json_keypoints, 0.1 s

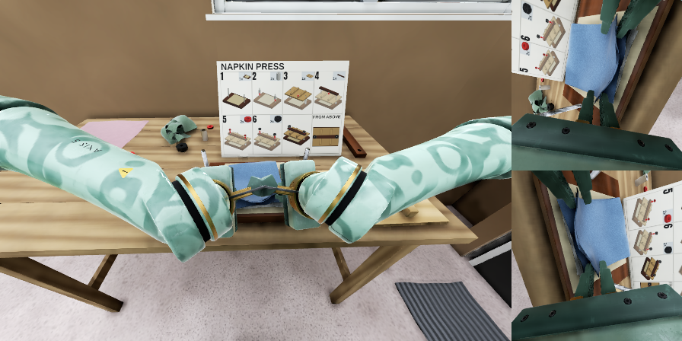R 506 -74 65, 69 17 -71, 71 4 70, 12. L 499 38 65, 70 -10 -71, -72 -4 -70, 12. Base. Head -3 41. Camera 246 -4 361, 75 -4 -66, -5 -100 0
{"right": {"points": [423.9, -94.2, 149.9, 494.8, -74.3, 53.8, 517.7, -73.0, 76.4]}, "left": {"points": [414.9, 49.9, 150.6, 487.1, 37.3, 54.3, 510.1, 38.6, 76.6]}, "base": [0.0, 0.0, 0.000], "head": [-0.050, 0.721]}

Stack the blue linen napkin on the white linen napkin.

{"right": {"points": [424.4, -94.3, 153.1, 491.2, -74.5, 53.2, 520.7, -72.9, 81.8]}, "left": {"points": [415.4, 49.9, 153.8, 483.5, 37.1, 53.7, 513.1, 38.8, 82.1]}}
